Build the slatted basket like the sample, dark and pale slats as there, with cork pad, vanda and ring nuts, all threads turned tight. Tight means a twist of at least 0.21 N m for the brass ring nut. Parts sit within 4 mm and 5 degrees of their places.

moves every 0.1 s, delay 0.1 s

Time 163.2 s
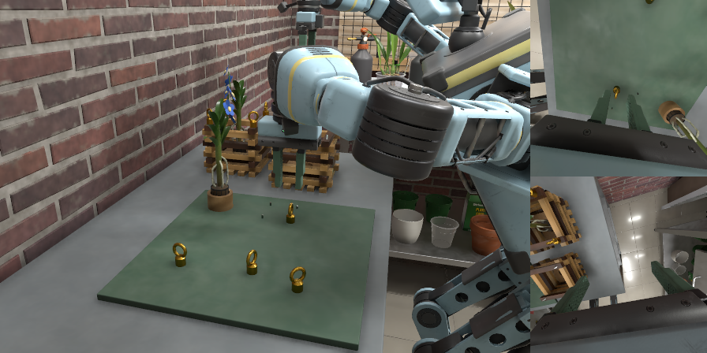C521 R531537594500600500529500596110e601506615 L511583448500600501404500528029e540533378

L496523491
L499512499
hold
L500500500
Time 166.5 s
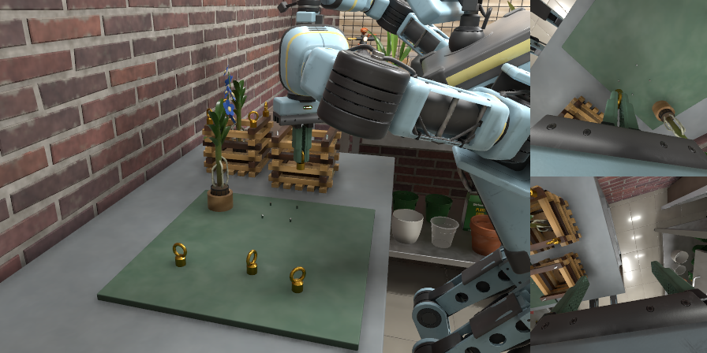C521 R531537594500600500529500596110e601506616 L520573472500600500407500462005e531523396

L503477545500453500500e495473544
L498484548501454500500
L494490549501455501500
L490496549500457501500
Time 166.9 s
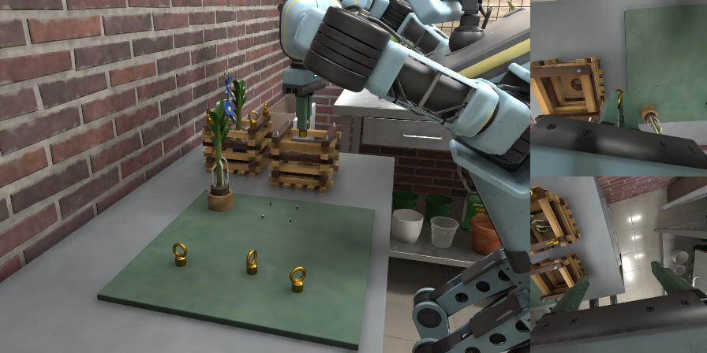C521 R531537594500600500529500596110e601506616 L521562492500600500453500412005e528512415

L488500546500460500500
L490503535501470500500
L493503523501480501500
L496501511500490501500
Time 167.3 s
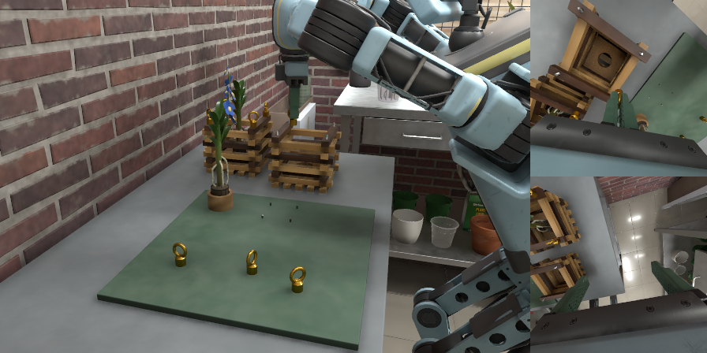C521 R531537594500600500529500596110e601506616 L517562511501600499508499400005e528509435

L498500503500497500500
L500500500
hold
hold
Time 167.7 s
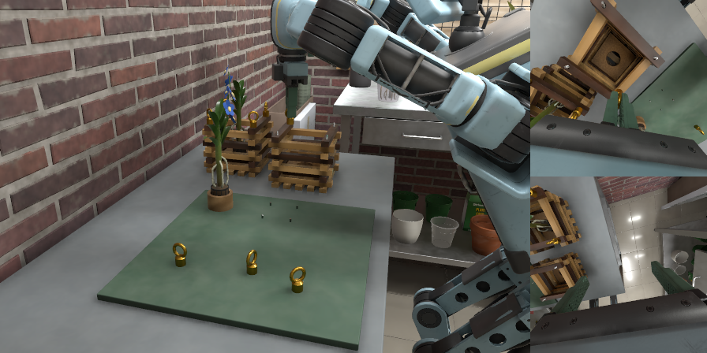C521 R531537594500600500529500596110e601506616 L516562514500600500517500402005e528509438

hold
L492503499
L484506497
L481507497
L483506497
